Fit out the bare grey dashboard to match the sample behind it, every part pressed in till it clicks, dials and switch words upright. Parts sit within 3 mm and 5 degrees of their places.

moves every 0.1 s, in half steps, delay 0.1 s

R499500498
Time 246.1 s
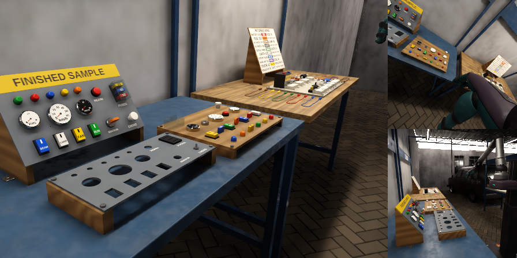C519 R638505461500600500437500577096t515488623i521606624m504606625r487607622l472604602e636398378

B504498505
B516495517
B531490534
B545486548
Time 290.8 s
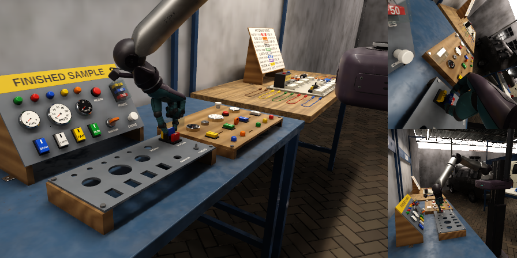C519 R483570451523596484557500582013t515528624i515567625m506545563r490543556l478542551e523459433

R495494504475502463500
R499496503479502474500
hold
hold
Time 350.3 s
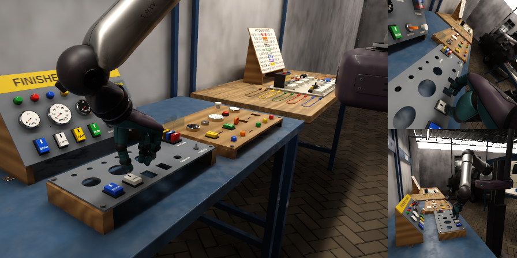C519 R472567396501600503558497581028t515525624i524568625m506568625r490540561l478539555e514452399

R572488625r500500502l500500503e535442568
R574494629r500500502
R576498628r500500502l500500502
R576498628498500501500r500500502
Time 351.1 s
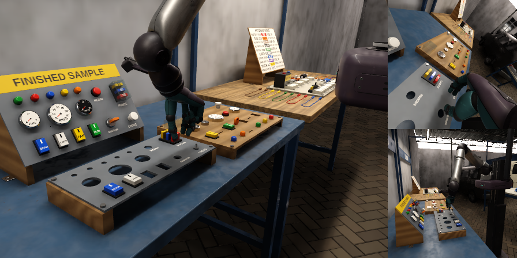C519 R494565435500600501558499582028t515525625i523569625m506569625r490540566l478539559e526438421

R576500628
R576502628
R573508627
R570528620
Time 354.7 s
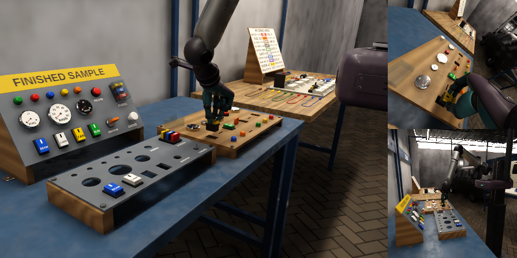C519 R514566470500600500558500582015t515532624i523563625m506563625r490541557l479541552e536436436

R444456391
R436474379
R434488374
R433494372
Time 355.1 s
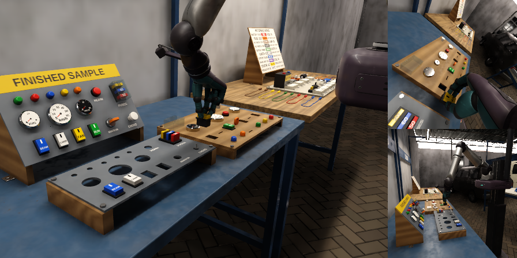C519 R505560454500600500558500582015t515532624i523563625m506563625r490542556l478541552e535431429

R434498370
R435500371e455522439
R435500371
R435500371
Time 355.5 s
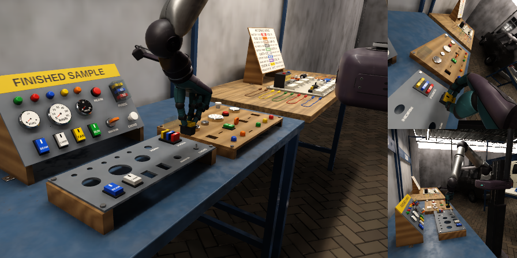C519 R493559432500600500558500582015t515532624i523563625m506563625r490542556l478541552e527434418

R434500370
R433502372
R435510376
R441520384
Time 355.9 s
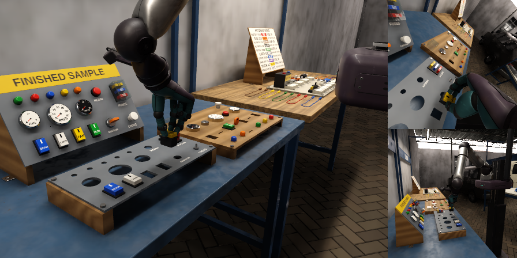C519 R482560412500600500558500582015t515532624i523563625m506563625r490542556l478541552e520440409

R455534411
R474544442
R489540472
R497530488
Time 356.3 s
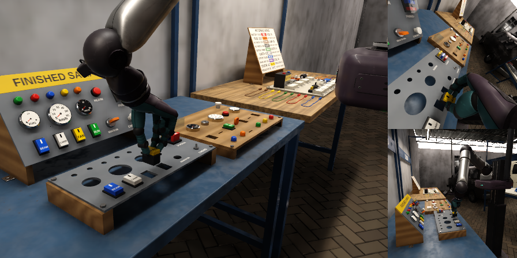C519 R476565401500600500558500582015t515532624i523563625m506563625r490542556l478541552e516447403

R501518497
Rt503529488r500501500l500501499
hold
hold
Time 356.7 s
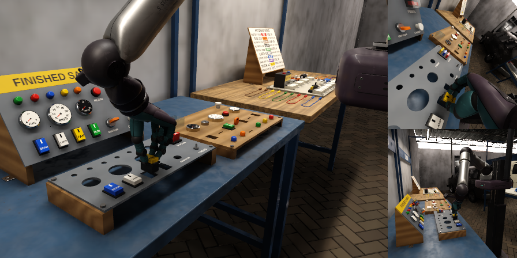C519 R476568400500600500558500582015t515532624i523562625m506563625r490543556l478542551e514450402

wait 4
R502504499504500498500
R501510497507500497500
R498516496
R501518497
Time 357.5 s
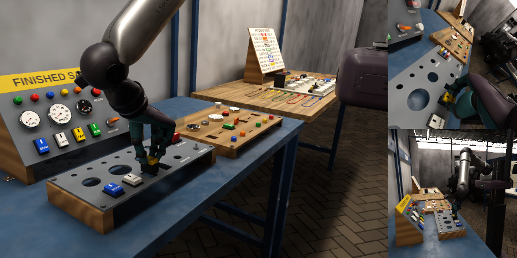C519 R476570400501600502558497582015t515532624i523562625m506563625r490543556l478542551e513452400

hold
R503508501
R503502501
hold
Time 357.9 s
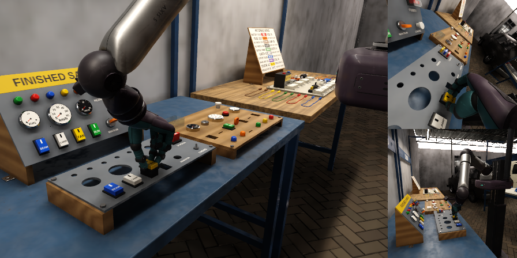C519 R476571400502600503558497581015t515532624i523562625m506563625r490543556l478542551e513454400

hold
R503512501e496510491
R503524501
R503530501
R502528499
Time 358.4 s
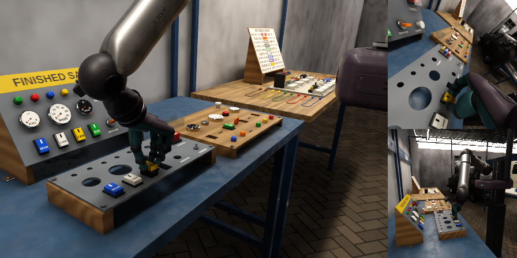C519 R476574400502600503558497581015t515532624i523562625m506563625r490543556l478542551e512456399

R503522501
R503520501
R503520501
hold
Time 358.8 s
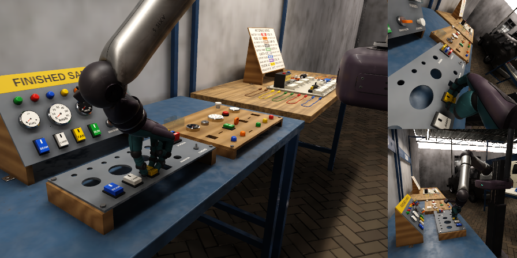C519 R476575400502600503558496581015t514532624i523562625m506562625r490543556l478542551e511458399

Rt504530487
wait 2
R503510501t502516495i499493498m500492498
R503502501t500499500i500499500m500499500
R503500501t500498500i500502500m500502500
R503498501t500496500i500504500m500504500
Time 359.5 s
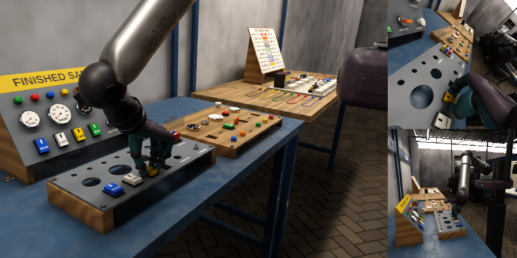C519 R476575400502600503558496581017t514531624i523563625m506563625r490543556l478542551e512457399

R504484500t500493500i500506500m500506500r500499502l500499501
R506468504t501493500i500506500m500506500r500499504l501498505
R515448519i500502500m500502500l500499503
R528440542t501499500r500499506l501498505
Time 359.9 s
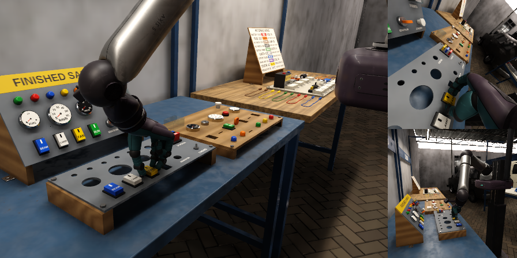C519 R476573400502600503558497581030t514525624i523570625m506570625r490542559l478541554e513454400

R547448575l500500503
R562462602r500499505
R572478619r500500502l500500502e539444561
R575488626r500500502e539452561
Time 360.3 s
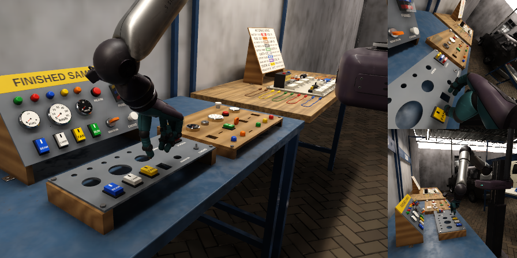C519 R482566411501600503558497582029t515524624i523569625m506569625r490540565l478540557e518444408

R578494629498500501500e539458561
R578498629l501500501
R579498631
R579498631l501499501
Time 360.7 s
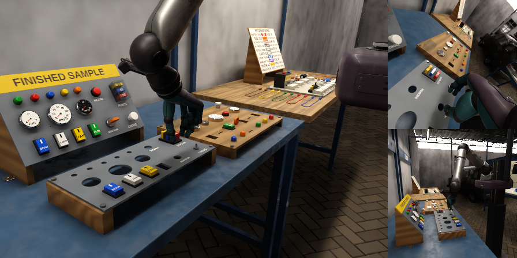C519 R494565431501600502558498582029t515524624i523569625m506569625r490540566l479540559e524438418

R579498631
R579498631498500501500
R578498629
R579498631e545486554
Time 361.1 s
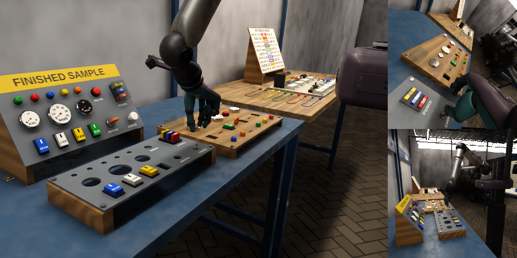C519 R504565449501600502558498582029t515524624i523569625m506569625r490540566l479539560e530435425

R578498629
R579498631
R578502629499500503500
R578508627
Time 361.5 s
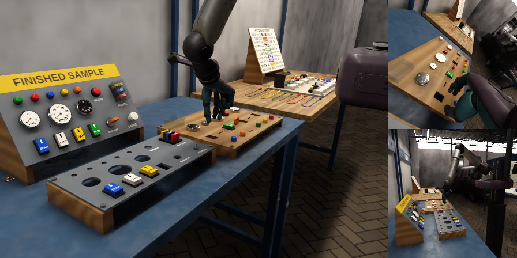C519 R517565471501600501558499582029t515524624i523569625m506569625r490540566l479539560e539433436

R574526620
R567546608
R548562577500500500500
R530568546
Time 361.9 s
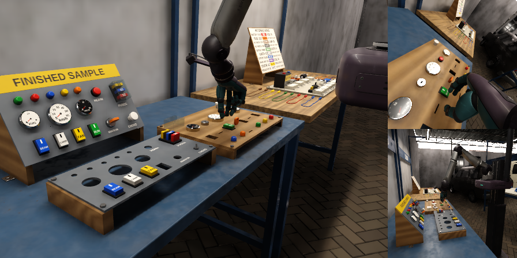C519 R527568488500600500558500582029t515524624i523569625m506569625r490540566l479539560e543436443

R514556520
R505540506
hold
R502510499
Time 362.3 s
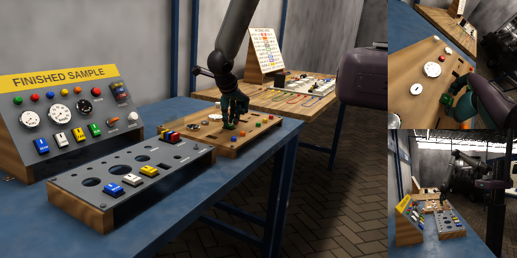C519 R531578493500600500558500582029t515524624i523569625m506569625r490540566l479539560e542444448

hold
hold
hold
hold
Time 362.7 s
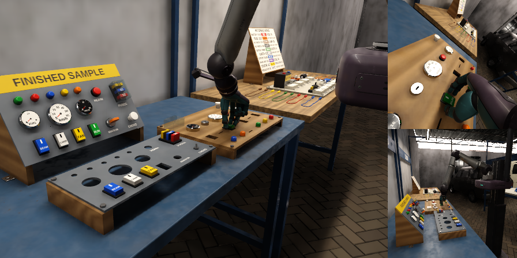C519 R531579494500600500558500582029t515524624i523569625m506569625r490540566l479539560e541445448

hold
hold
R501500497
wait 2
Rt500504500i501495500m500496500
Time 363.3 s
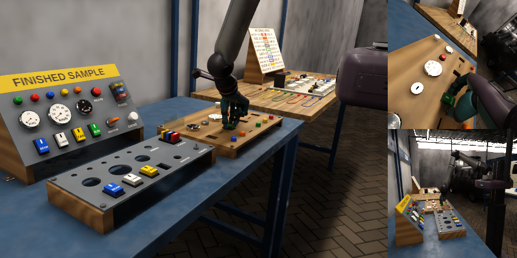C519 R531579493500600500558500582029t515524624i523569625m506569625r490540566l479539560e541445448

hold
Ri500495500
R502498499t500503500i500495500m500496500
Rt500503501i500495500m500496501
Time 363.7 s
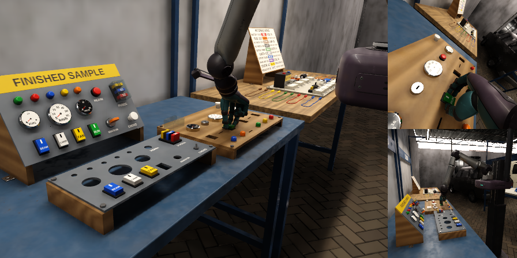C519 R531579493500600500558500582021t515528624i524564625m506565625r490540566l479539560e541445448

Ri500495500
Rt500499500i499500500m500495500
Rt501511497i499494498m500496498r500500499l500500499
Rt502523491i498488495m499491495r500500497l500500498
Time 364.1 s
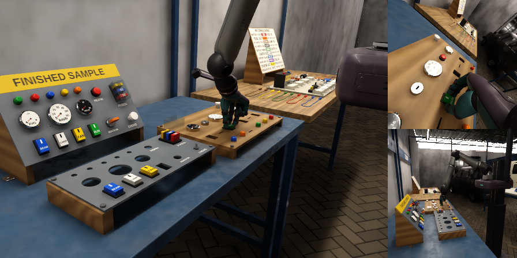C519 R531579493500600500558500582018t515528625i524561626m506562626r490540566l479539560e541445448

Rt503533487i498484494m499488493l501500497
R502496499t503531488r500500497
R502494499i497484494m500486494r500500497l501501497
R502486499r500500497
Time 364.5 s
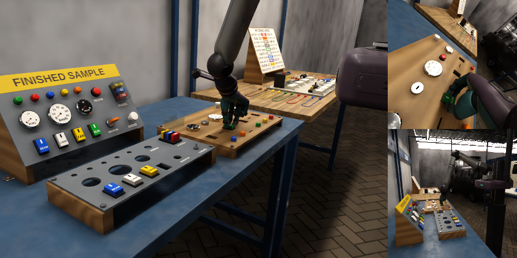C519 R531579493500600500558500582015t515531624i525560625m506561625r490540563l479539557e541445448

R502478499r500500497l500500498
R502466499r500500497l500500498
R502456499e511466486
R499442494t504530487r500501497l500501498
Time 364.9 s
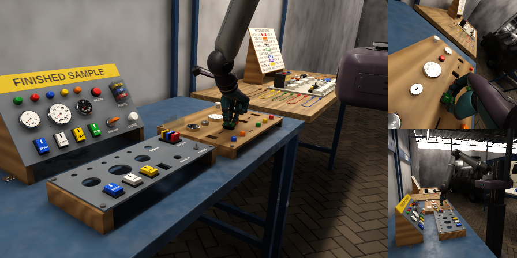C519 R531575493500600500558500582015t515531624i525560625m507562625r490540559l479540554e543441447

R493426484
R480422461
R463428429t505529488m498485493r499501499l500501499
R446446401
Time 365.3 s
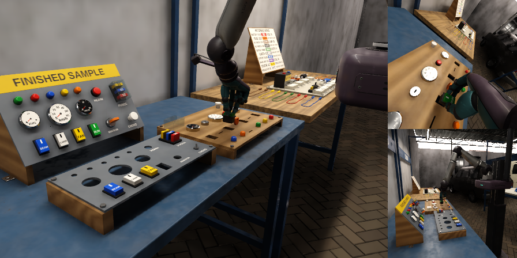C519 R529565490500600500558500582015t514531624i525560625m507562625r490541557l479540552e545432442

R435466382
R431484373r500502499
R430492369
R432498369
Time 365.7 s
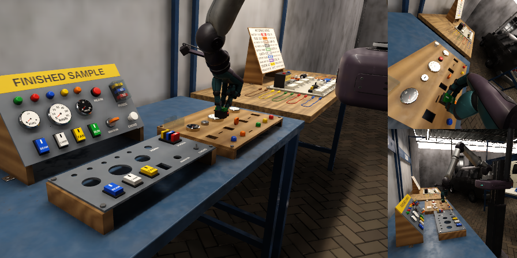C519 R519559473500600500558500582015t515531624i524560625m507561625r490543556l478541551e541429434

R432498369e452508443
R432500369
R430500369
R430500369
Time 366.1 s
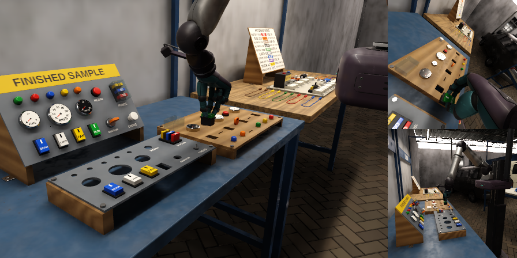C519 R507559453500600500558500582015t515531624i524560625m507561625r490543556l478541551e534430425

R430498369
R430500369
R430500369
R431506371
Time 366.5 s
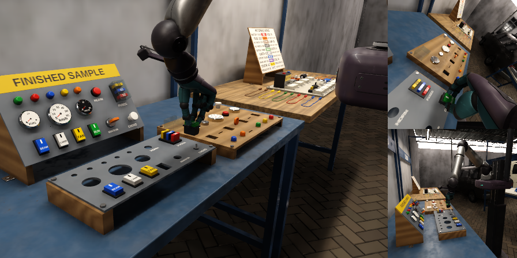C519 R496559433500600500558500582015t515531624i524560625m507561625r490543556l478541551e527434417

R433514372e453544436
R444526391
R460540422
R478544455
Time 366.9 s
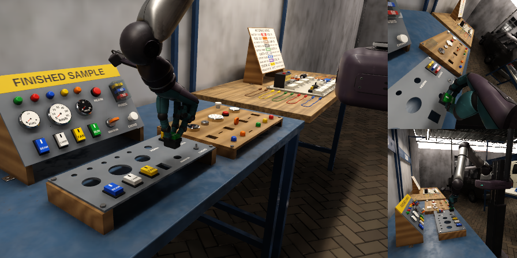C519 R485562414500600500558500582015t515531624i524560625m507561625r490543556l478541551e520441408

R491538480
R499524494
hold
R502504499
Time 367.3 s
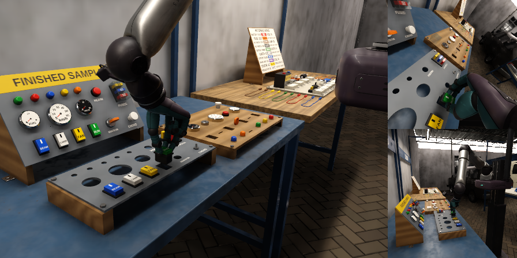C519 R483568410500600500558500582015t515531624i524560625m507561625r490543556l478541551e517445407

hold
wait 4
R503498503
hold
hold
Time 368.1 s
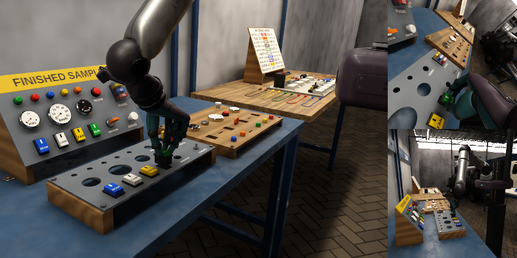C519 R483568410500600500558500582015t515531624i524560625m507561625r490543556l478541551e517445407

hold
R504498500
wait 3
R504504500504502498500
R504510500505504496500
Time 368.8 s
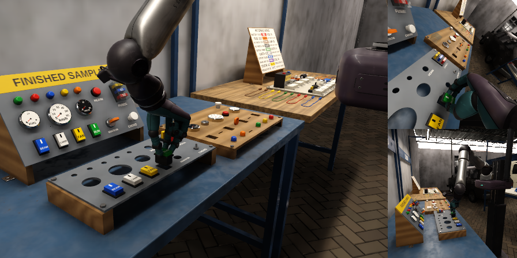C519 R483568410500600500558500582015t515531624i524560625m507561625r490543556l478541551e517445407

R504516500
R503518501
R503514501
hold
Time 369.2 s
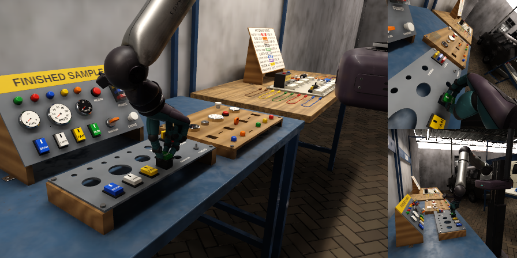C519 R483570410502600502559497581015t515531624i524560625m507561625r490543556l478541551e516448406

hold
hold
hold
R503512501
R503524501
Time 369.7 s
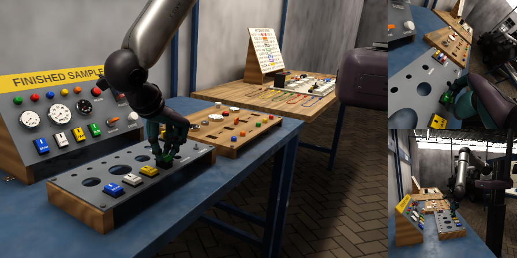C519 R483571410502600502559497581015t515531624i524561626m507561625r490543556l478541551e515449406

R503532501
R503528501
R504524500
R504520500
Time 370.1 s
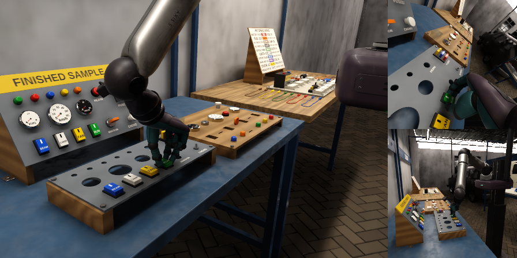C519 R483575410502600502559497581015t515531624i524560625m507561625r490543556l478541551e514452406

R503520501500500500500
hold
R504518500
hold
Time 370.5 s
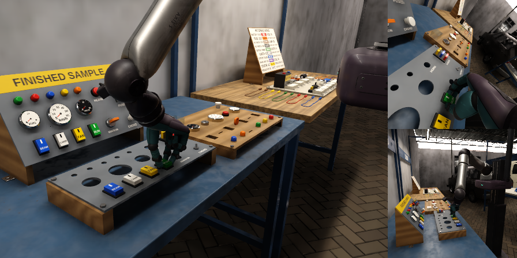C519 R483575410502600503559497580015t515530624i524560625m506561624r490543556l478541551e514453406

hold
R504510500t501516495i498492497m499493497
R504504500t500501500i500500501m500499500
R504500500t500498500i500502500m500502500
R504498498t500496500i500504500m500504500
R504484498t500495500i500507499m500506500r500499502l500499502
R505468502i500507499m500506500r500500504l501497503
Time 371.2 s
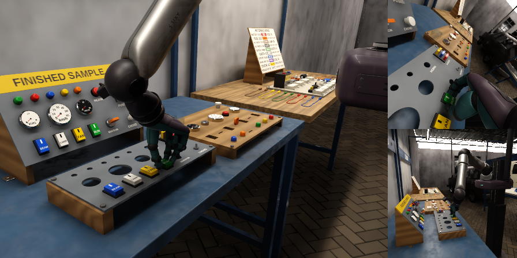C519 R483576410502600502559497581021t515527624i524563625m506564624r490543556l478541551e514452406

R518448520500498500500t500499500i500504500m500503501r500499504l500498505
R536440541500492500500r500497504l500499503e532434518
R557448568500482500500r500497504l500500502e541424527
R572462586500468500500t500501500i500499500r500499504l501500502e546424529
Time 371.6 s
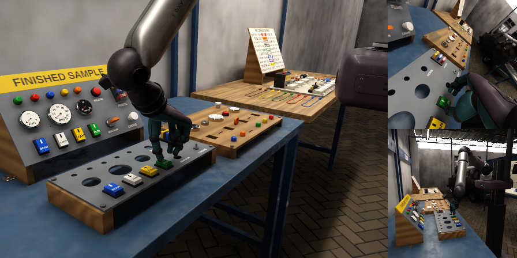C519 R486568414502600502558497582028t515525624i524568625m506568625r490541561l478539556e518444408

R579478596500460500500r500501503
R578488594500452500500r500500502l501500502
R576494591500450500500r500500502l500500502
R575498589500448500500
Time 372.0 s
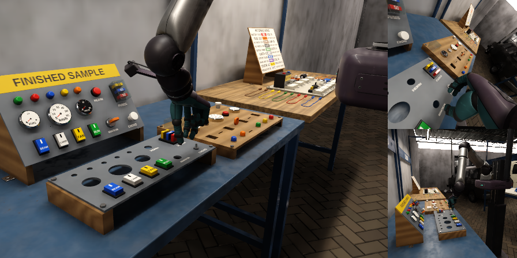C519 R497565428501600503539497592027t515526624i524568625m506568625r490540565l479539558e525434413

R577498588497450499500
R577498588497450499500
R577498588497450499500
R576498586500448500500
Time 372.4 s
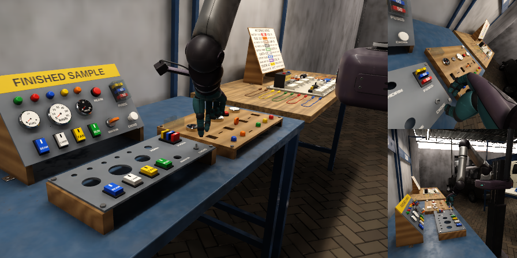C519 R507565440501600502516498599027t515526624i524568625m506568625r490540566l478539559e530430416

R576500586500448500500
R576500586500448500500
R576500586497448499500
R576500584497448499500
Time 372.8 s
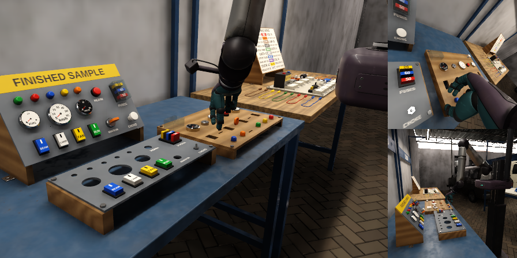C519 R518565454500600502488498599027t515526624i524568625m506568625r490540566l478539559e535427423

R574500585498448501500
R574500585498448501500
R574498585499448503500
R574498585498448501500
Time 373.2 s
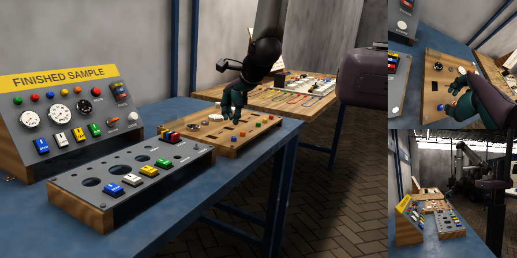C519 R530565467501600501462499592027t515526624i524568625m506568625r490540566l478539559e548426439

R575498587498448501500
R574498590500448500500
R576502591501448502500
R580508593501450502500
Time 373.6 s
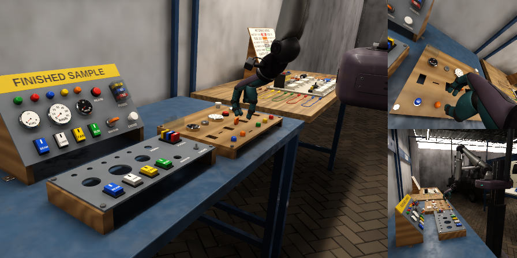C519 R541565480500600500438500579027t515526624i524568625m506568625r490540566l478539559e570426453

R583524596501456502500
R580542593500466500500e703584555
R562560573
R539566546
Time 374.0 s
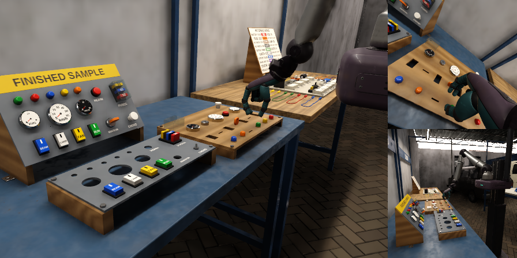C519 R554569496500600499420501560027t515526624i524568625m506568625r490540566l478539559e605437465

R518556520
R505540506
hold
hold
